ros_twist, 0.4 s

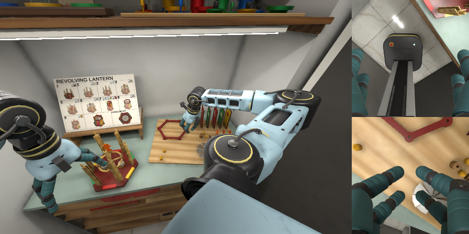R 289 -546 968, 16 -8 -98, -39 -92 1, 13, tips 19 -15 131, 19 14 131, -19 15 131, -19 -15 131. L 404 -80 1113, 0 0 -100, 0 -100 0, 112, tips 19 66 131, 19 -66 131, -19 -66 131, -19 66 131. Base. Head -60 39. Camera 96 -77 1458, 39 -67 -63, -86 -50 0

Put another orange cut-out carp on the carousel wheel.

right_twist: {linear: {x: -0.189, y: -0.172, z: -0.061}, angular: {x: 0.03, y: -0.01, z: -0.83}}
right_gripper: {position: 0.013}
right_thumb: {thumb_x: 0.000, thumb_y: 0.000, thumb_z: 0.000}
right_index: {index_x: 0.000, index_y: 0.000, index_z: 0.000}
right_middle: {middle_x: 0.000, middle_y: 0.000, middle_z: 0.000}
right_ring: {ring_x: 0.000, ring_y: 0.000, ring_z: 0.000}
left_twist: {linear: {x: 0.000, y: 0.000, z: 0.000}, angular: {x: 0.00, y: 0.00, z: 0.00}}
left_gripper: {position: 0.112}
left_thumb: {thumb_x: 0.000, thumb_y: 0.000, thumb_z: 0.000}
left_index: {index_x: 0.000, index_y: 0.000, index_z: 0.000}
left_middle: {middle_x: 0.000, middle_y: 0.000, middle_z: 0.000}
left_ring: {ring_x: 0.000, ring_y: 0.000, ring_z: 0.000}
cmd_vel: {linear: {x: 0.000, y: 0.000}, angular: {z: 0.000}}
head: {pan: 0.00, tilt: 0.00}
